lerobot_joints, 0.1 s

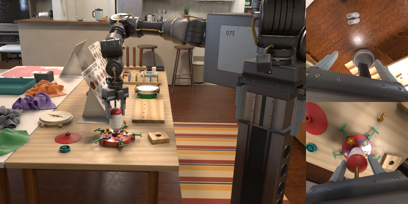R joints 103 74 -121 124 -72 -8 51, 369 -461 132, 1 0 -100, -100 6 -1, 64. L joints 125 34 -113 97 -84 27 148, 544 294 369, 0 0 -100, 0 -100 0, 110. Torso joints 793. Base. Camera 1126 558 597, -66 -69 -31, -72 69 2
{"right_j1.pos": 103.0, "right_j2.pos": 74.1, "right_j3.pos": -121.1, "right_j4.pos": 123.8, "right_j5.pos": -72.0, "right_j6.pos": -7.8, "right_j7.pos": 50.8, "right_grip.pos": 58, "left_j1.pos": 124.6, "left_j2.pos": 34.4, "left_j3.pos": -113.2, "left_j4.pos": 96.6, "left_j5.pos": -84.3, "left_j6.pos": 27.2, "left_j7.pos": 147.8, "left_grip.pos": 100, "t1.pos": 792.8, "forward.pos": 0.0, "left.pos": 0.0, "turn_left.pos": 0.0}

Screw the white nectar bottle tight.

{"right_j1.pos": 104.2, "right_j2.pos": 74.0, "right_j3.pos": -122.6, "right_j4.pos": 123.6, "right_j5.pos": -71.4, "right_j6.pos": -7.5, "right_j7.pos": 20.6, "right_grip.pos": 58, "left_j1.pos": 124.6, "left_j2.pos": 34.3, "left_j3.pos": -113.2, "left_j4.pos": 96.6, "left_j5.pos": -84.4, "left_j6.pos": 27.2, "left_j7.pos": 147.8, "left_grip.pos": 100, "t1.pos": 792.4, "forward.pos": 0.0, "left.pos": 0.0, "turn_left.pos": 0.0}
